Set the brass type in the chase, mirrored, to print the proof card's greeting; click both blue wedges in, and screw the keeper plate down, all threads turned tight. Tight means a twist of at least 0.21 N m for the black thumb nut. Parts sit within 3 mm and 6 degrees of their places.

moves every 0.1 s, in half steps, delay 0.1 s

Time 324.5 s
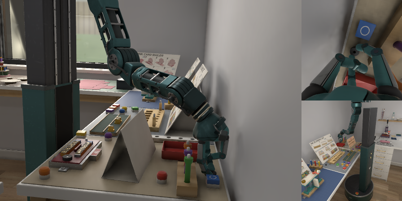C511 R545586447517598494408518534033t500530607i519511654m481511654e475517502

R500488500
R502484499
R500484500
R500490500i502501499m504498497
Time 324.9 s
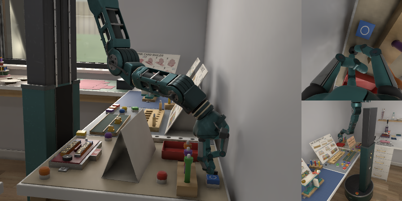C511 R546584447517598494408518534028t500530607i514508653m482510654e474517502

Ri503502499m505497496
Ri504502500
Rm507496495
Ri499499500m508496496
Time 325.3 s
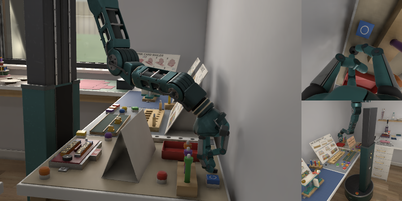C511 R545583447517598494408518534030t500530607i519511653m484509652e474517502

R500500506500496500500i495497500
R499500512500490500500
R497500520500486500500
R496500522500484500500
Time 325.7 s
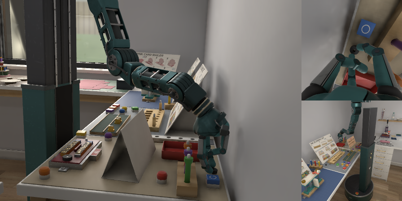C511 R545583448517598494406518529030t500530607i520512655m485509651e473518503

R496500522500484500500
R494500521501484498500
R493504519500488500500
R494506513500490500500
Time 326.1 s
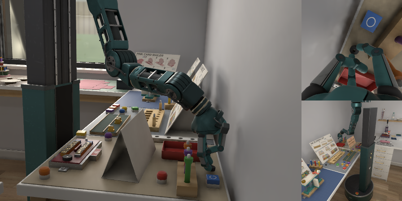C511 R544583453518598496404519519030t500530607i520512655m485509651e471519505

R498506508
R497508503
R500508500
R500508500
